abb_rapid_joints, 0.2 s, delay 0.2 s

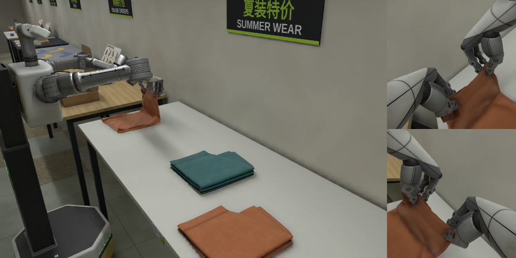R joints 90 53 -94 113 46 -54 87, 700 -65 983, 8 10 -99, 97 24 10, 0, tips 16 38 134, 26 53 136, 8 55 137, -12 51 131. L joints 75 49 -73 112 45 -67 76, 699 53 984, 8 -10 -99, -97 24 -10, 0, tips 17 -39 135, 27 -55 136, 10 -57 138, -11 -52 131. Torso joints 682. Base. Camera -221 -1785 1587, 52 75 -40, 81 -58 -4
T_ROB_R: MoveAbsJ [89.9,53.3,-93.7,113.2,46.0,-53.6,86.9], vmax, fine, tool0;
T_ROB_R: g_MoveTo 0.2;
T_ROB_R: Set_thumb [16.5,38.0,134.0];
T_ROB_R: Set_index [26.0,53.5,135.5];
T_ROB_R: Set_middle [8.4,55.1,137.3];
T_ROB_R: Set_ring [-11.5,51.0,131.0];
T_ROB_L: MoveAbsJ [75.4,48.6,-73.2,112.4,44.6,-66.9,76.0], vmax, fine, tool0;
T_ROB_L: g_MoveTo 0.3;
T_ROB_L: Set_thumb [16.6,-39.3,134.7];
T_ROB_L: Set_index [26.9,-54.7,135.9];
T_ROB_L: Set_middle [9.9,-57.0,137.5];
T_ROB_L: Set_ring [-11.4,-51.5,131.0];
Set_torso [681.6];
Set_base [0.0,0.0,0.0];

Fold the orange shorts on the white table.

T_ROB_R: MoveAbsJ [89.9,53.4,-93.6,113.4,46.0,-53.6,86.9], vmax, fine, tool0;
T_ROB_R: g_MoveTo 0.0;
T_ROB_R: Set_thumb [21.4,74.4,116.7];
T_ROB_R: Set_index [18.5,30.8,123.9];
T_ROB_R: Set_middle [5.2,40.6,129.1];
T_ROB_R: Set_ring [-11.5,52.0,131.8];
T_ROB_L: MoveAbsJ [75.4,48.7,-73.2,112.6,44.6,-66.9,76.0], vmax, fine, tool0;
T_ROB_L: g_MoveTo 0.0;
T_ROB_L: Set_thumb [21.6,-77.8,116.4];
T_ROB_L: Set_index [18.7,-32.0,124.0];
T_ROB_L: Set_middle [5.0,-40.8,128.9];
T_ROB_L: Set_ring [-11.4,-51.4,130.9];
Set_base [-83.6,0.0,0.0];
